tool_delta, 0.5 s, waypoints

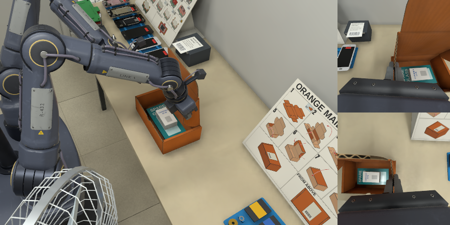R 82 809 687, 29 94 18, 55 -2 -83, 3. L -25 829 885, 68 69 25, 33 2 -94, 3. Base. Camera 977, 2 76 65, 100 -3 0

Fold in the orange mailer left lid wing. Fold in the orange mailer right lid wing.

R474485512495530525501 L476515504518530480501 B500500500
